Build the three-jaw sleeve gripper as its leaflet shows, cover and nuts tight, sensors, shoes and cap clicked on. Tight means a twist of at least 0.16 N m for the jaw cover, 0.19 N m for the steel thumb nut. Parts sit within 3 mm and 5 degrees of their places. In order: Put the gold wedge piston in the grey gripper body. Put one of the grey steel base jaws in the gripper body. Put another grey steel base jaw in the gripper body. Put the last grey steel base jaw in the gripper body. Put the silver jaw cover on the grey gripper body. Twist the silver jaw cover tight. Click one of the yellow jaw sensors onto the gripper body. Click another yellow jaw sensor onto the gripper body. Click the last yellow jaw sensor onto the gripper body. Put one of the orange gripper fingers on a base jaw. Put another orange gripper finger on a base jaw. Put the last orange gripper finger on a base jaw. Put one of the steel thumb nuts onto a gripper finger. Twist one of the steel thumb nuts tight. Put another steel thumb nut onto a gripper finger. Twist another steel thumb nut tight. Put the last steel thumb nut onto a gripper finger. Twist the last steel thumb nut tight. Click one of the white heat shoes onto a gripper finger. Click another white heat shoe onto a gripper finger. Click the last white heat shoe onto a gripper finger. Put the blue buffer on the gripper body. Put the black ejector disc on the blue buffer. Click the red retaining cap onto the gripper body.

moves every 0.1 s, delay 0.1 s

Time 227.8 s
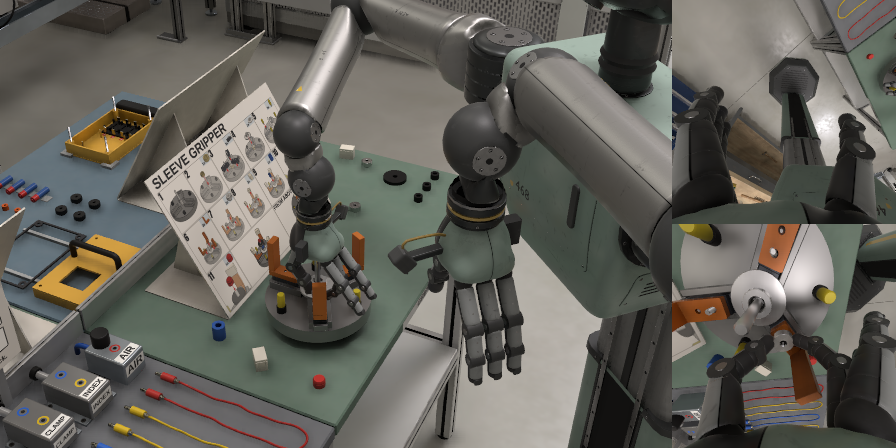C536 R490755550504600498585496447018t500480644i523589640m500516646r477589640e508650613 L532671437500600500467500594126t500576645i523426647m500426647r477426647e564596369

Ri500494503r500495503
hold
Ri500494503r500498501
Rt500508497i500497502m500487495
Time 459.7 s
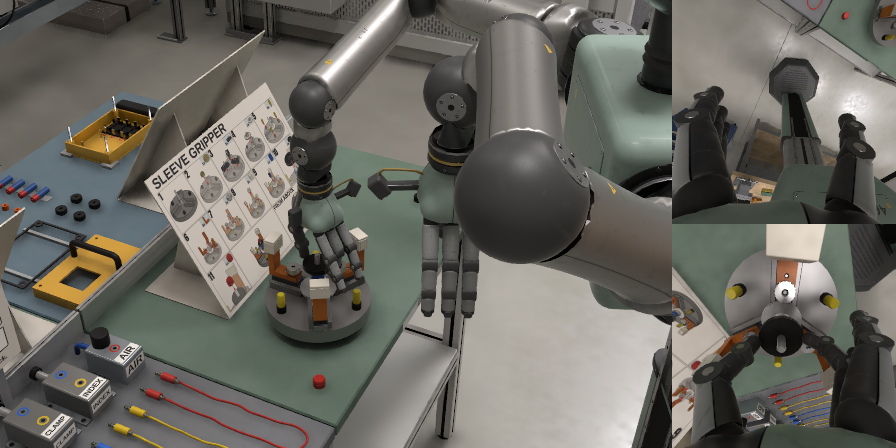C536 R489748562502600498569497428048t500463645i523579645m500529647r477585643e532641609 L530671463500600500507500600126t500576645i523426647m500426647r477426647e533596388

Rt500498500i500502499m500501500r500499501
R501498499t500495500i500505497m500506500r500505497
Rt500493500i500513492m500511500r500512492
Rt500495500i500514492r500513491
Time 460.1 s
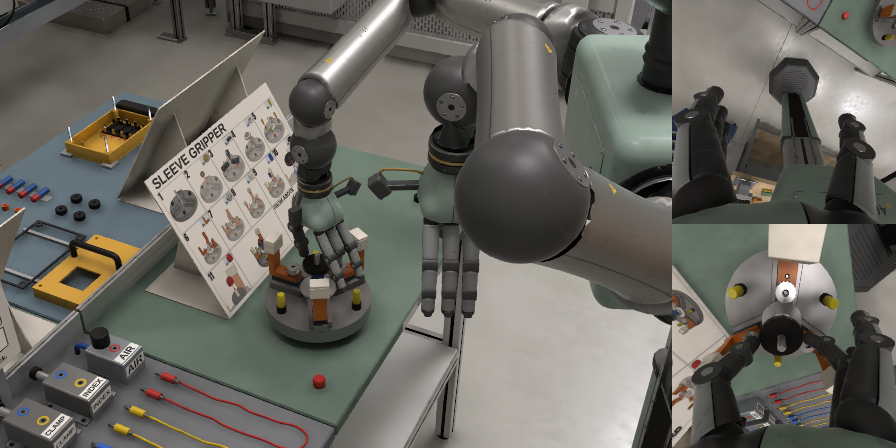C536 R489747562502600498570497428052t500461645i523581644m500531647r477584643e533640609 L530671463500600500507500600126t500576645i523426647m500426647r477426647e533596388

Ri500513491r500511491
R501497500t500503500i500512490m500497500r500510492
R501487500t500507500m500492500
R502476497t500510500m500489500
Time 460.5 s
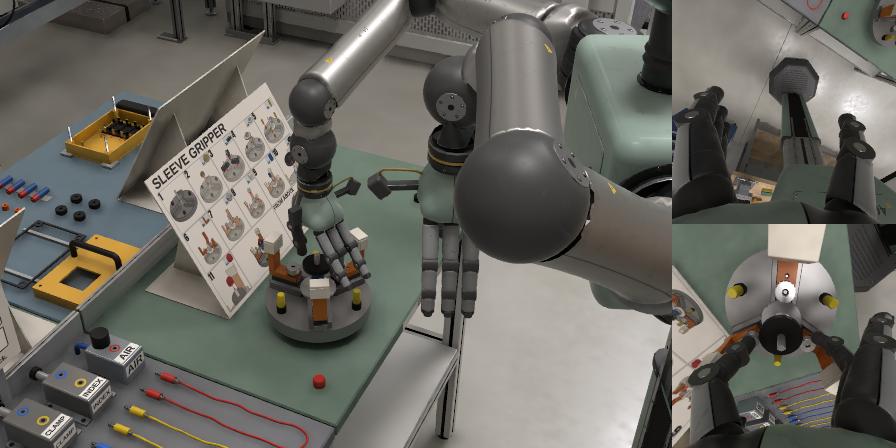C536 R489747562502600498570497428064t500457645i523596635m500539647r477597634e533640610 L530671463500600500507500600126t500576645i523426647m500426647r477426647e533596388

R502467486t500511500m500489500
R502466473t500511500m500495500
R502475457t500505500m500496500
R502488446500499501500t500505500e475491467
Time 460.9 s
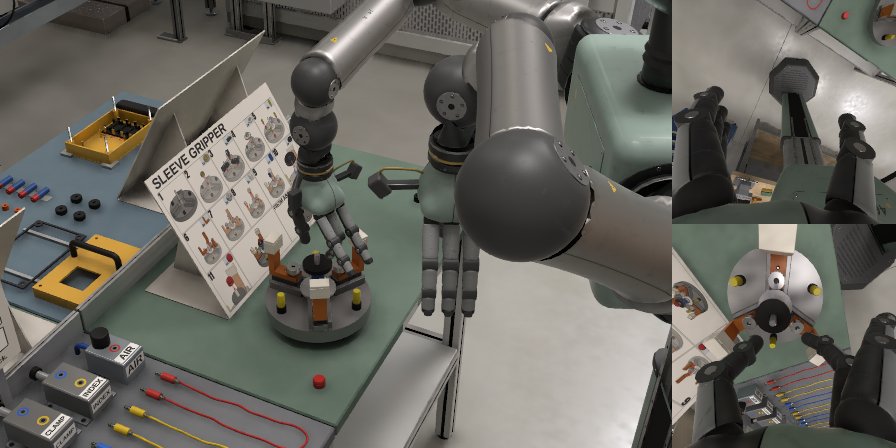C536 R490734556502600498570497429042t500468645i523598633m500527647r477601630e532634608 L530671463500600500507500600126t500576645i523426647m500426647r477426647e533596388

R502496440t500502500m500495499e472496461
R502503441500499500500t500506499i500502498m500490498r500499501e472503458
R502519455500499500500t500502500i500505496m500500501r500501499
R501534471i500504496m500503501
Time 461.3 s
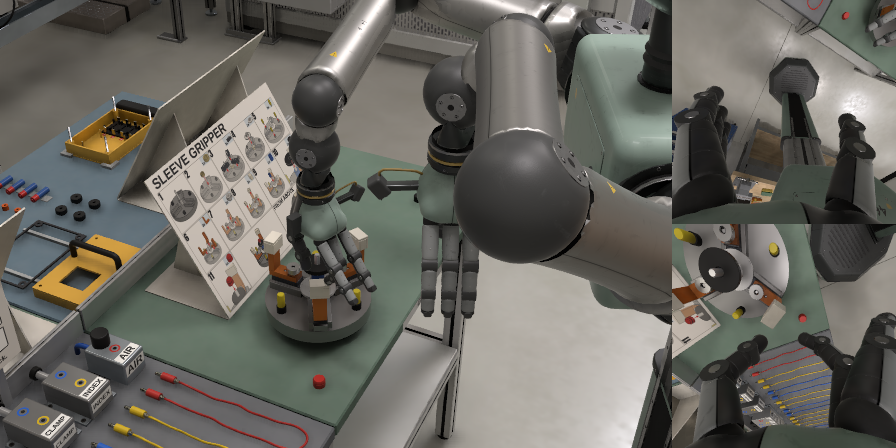C536 R490732532501600499571498429033t500472645i523597634m500523646r477601630e521633592 L530671463500600500507500600126t500576645i523426647m500426647r477426647e533596388

R501543482
R501546487i500504496r500502498
R501546488500499501500i500504496
R501544489i500506494e494527482
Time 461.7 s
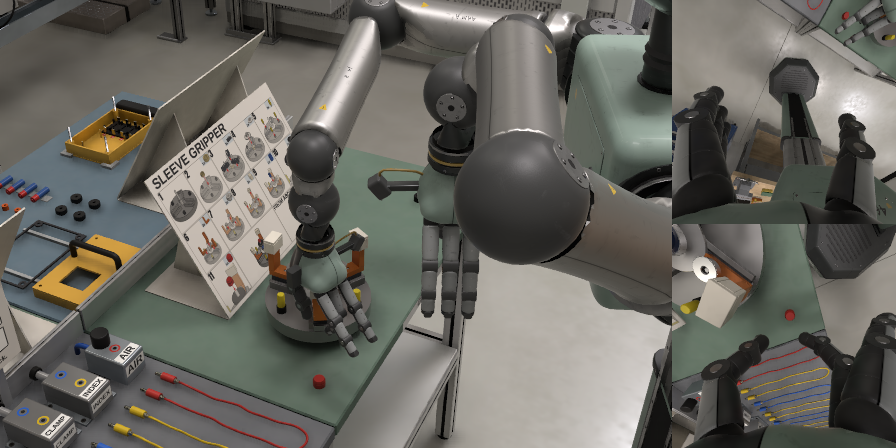C536 R490750522502600499571498430034t500473645i523598633m500525647r477601631e515644582 L530671463500600500507500600126t500576645i523426647m500426647r477426647e533596388

R502537491i500504496e496522485
R502528494
R501518497
R501510500
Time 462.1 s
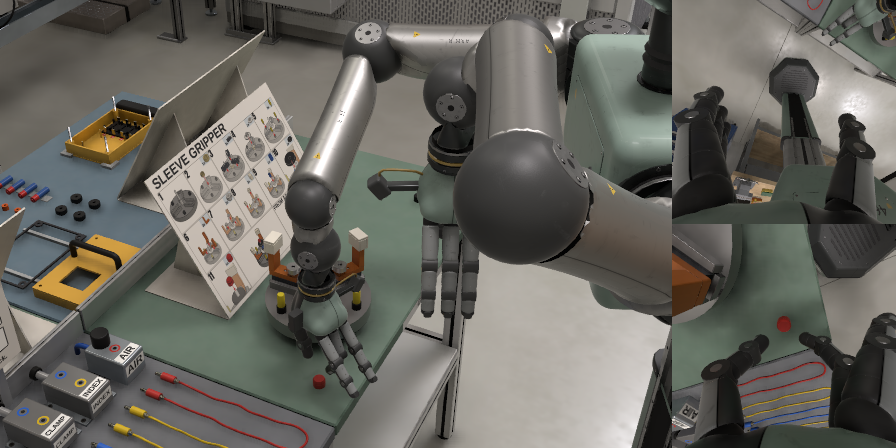C536 R490766517502600499571498430035t500473645i523598633m500525647r477601631e513654575 L530671462500600501507499600126t500576645i523426647m500426647r477426647e533596388

Ri500507494
hold
R501499500i500504496
hold
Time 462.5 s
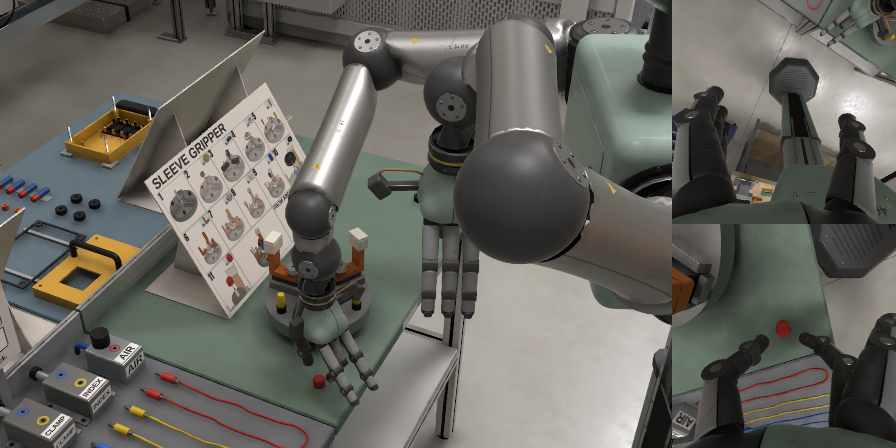C536 R490769517501600499571498430035t500473645i523602630m500525647r477601631e513656575 L530671463500600500507500600126t500576645i523426647m500426647r477426647e533596388

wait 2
Ri500502498
hold
Ri500502498
hold
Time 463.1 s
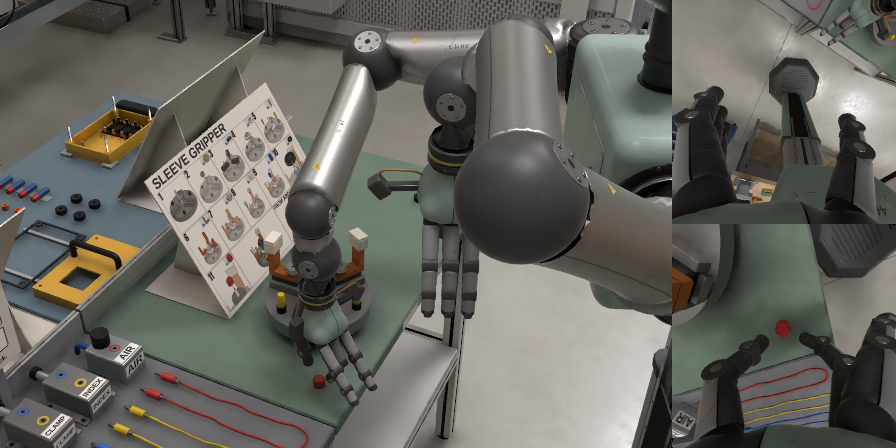C536 R490769517501600499571498430035t500473645i523597634m500525647r477601631e513656575 L530671463500600501507499600126t500576645i523426647m500426647r477426647e533596388

Ri500505496
R501500501
R500505502499500499500
R500511502498500499500
R501513502498500499500i500502498
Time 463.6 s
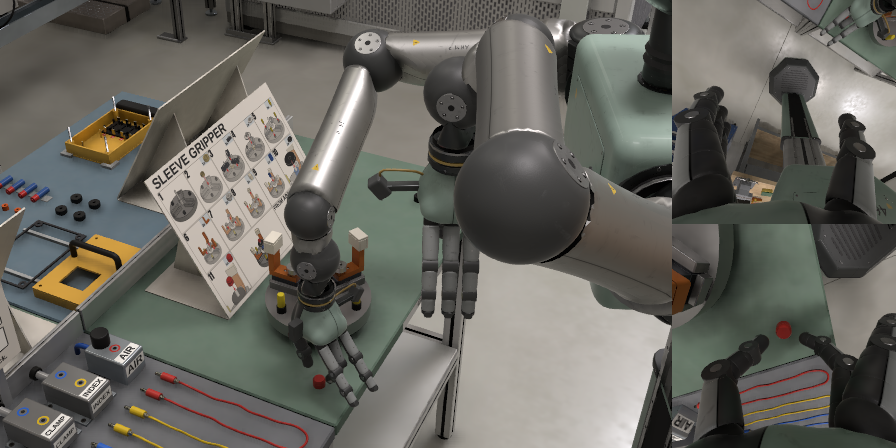C536 R490771517502600498571497430035t500473645i523601631m500525647r477601631e513657575 L530671462500600501507499600126t500576645i523426647m500426647r477426647e533596388

R501512501
R501509500
R501506500t500501500m500498500r500502498
R501504500t500505500m500494500
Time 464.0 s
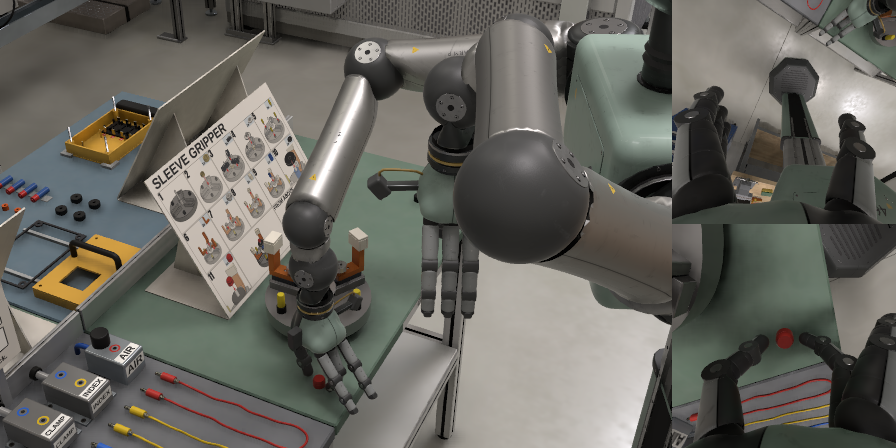C536 R490776518503600496571495430035t500473645i523601631m500525647r477601631e513661575 L530671463500600500507500600126t500576645i523426647m500426647r477426647e533596388

R501502500500501500500t500508500m500491500
R502502500t500510500m500494499r500502498
R502502500499499500500t500505500m500494500
Rt500506500m500495500
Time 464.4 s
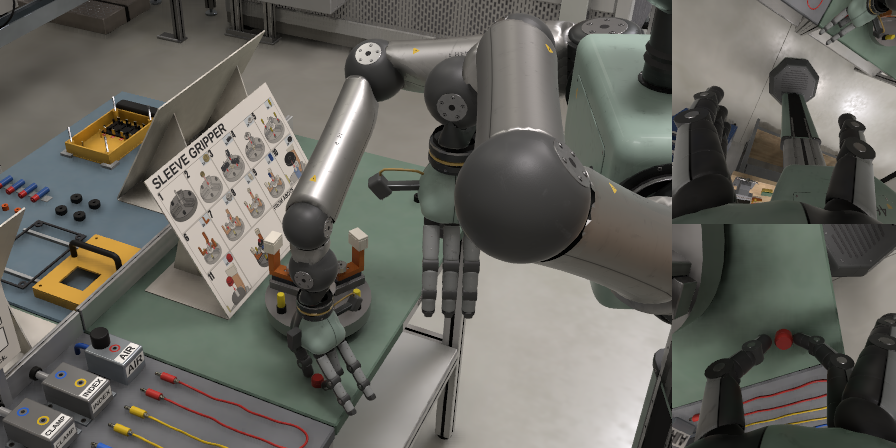C536 R489776518502600497571496429023t500477645i523600631m500518647r477600631e513661574 L530671463500600500507500600126t500576645i523426647m500426647r477426647e533596388

Rt500506500
hold
Rt500503499m500496499
Rt500506497i500500499m500491496r500501499
R504502498t500510496i500497503m500487494r500497502
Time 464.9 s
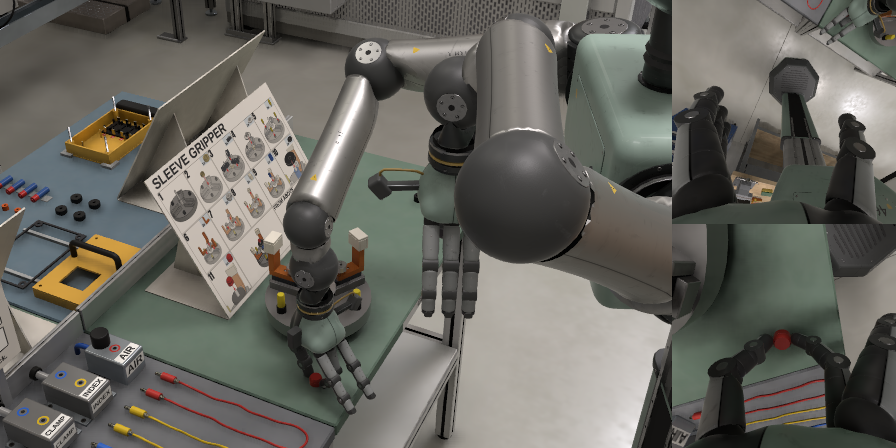C536 R489776518501600497571497430019t500478646i523600631m500515647r477600632e514661575 L530671463500600500507500600126t500576645i523426647m500426647r477426647e533596388

R503500498i500494505r500494505
Ri500494505m500489496r500494505
Ri500494505r500495503
Ri500495504r500496503
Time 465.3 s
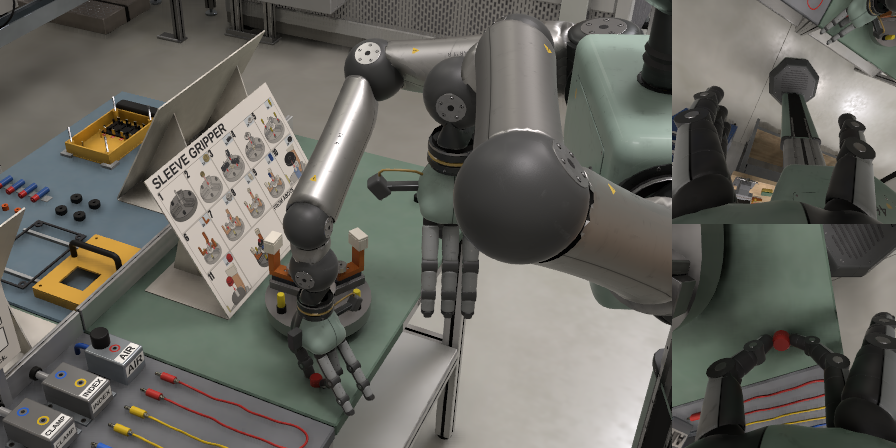C536 R490776518502600496572496430017t500479645i523595636m500513646r477594637e514661575 L530671463500600500507499600126t500576645i523426647m500426647r477426647e533596388

R502500500r500497502
R502499500i500498501r500495503
R502496500r500498501
R501489501i500498501r500498501
